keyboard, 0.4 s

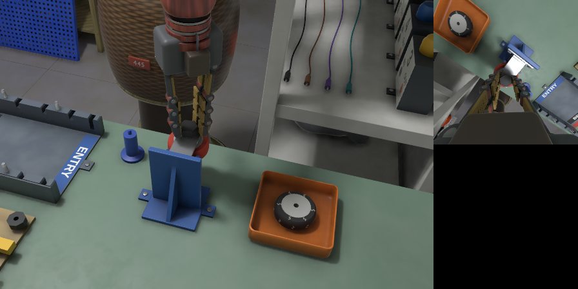R -29 505 555, 0 100 -1, -92 -1 -40, 30. Camera 646, 3 71 71, 100 -4 0

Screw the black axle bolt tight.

> e5 x11
